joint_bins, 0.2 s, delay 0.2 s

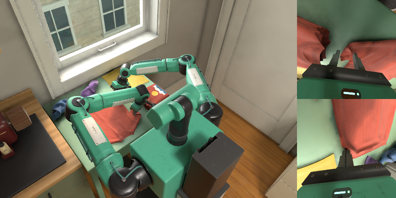R joints 88 35 -99 84 106 -58 43, 682 -112 781, 7 44 -90, -1 90 44, 2. L joints 98 -3 -106 97 -98 76 -64, 492 -143 788, 24 0 -97, -24 97 -5, 43. Torso joints 488. Base. Camera -249 412 1912, 51 -44 -74, -65 -76 1

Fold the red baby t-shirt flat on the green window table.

128 128 128 128 128 128 128 10 128 128 128 128 128 128 128 99 128 128 128 128
